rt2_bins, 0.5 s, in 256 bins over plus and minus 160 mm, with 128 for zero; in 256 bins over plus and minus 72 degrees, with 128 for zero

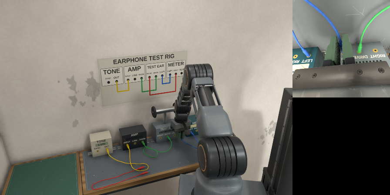R 200 -514 847, 4 -7 -100, 84 54 0, 8. Base. Camera 170 579 1526, 18 -91 -38, -98 -18 -3

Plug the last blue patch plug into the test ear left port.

0 134 117 110 128 128 123 254 128 128 128
